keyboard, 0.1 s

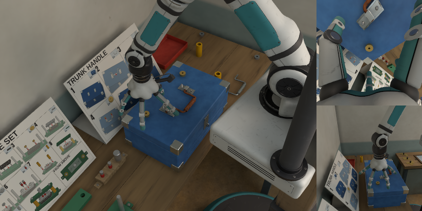R -99 1014 883, 0 100 0, -65 0 -76, 158, tips 0 -90 146, 113 -37 129, 52 72 147, -53 72 147, -113 -36 129. Base. Camera 1213, -4 75 66, 100 5 0

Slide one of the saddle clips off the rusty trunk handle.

> d4 w1 x3 thumb 0 9 -1 middle -3 -3 0 ring 2 -3 0
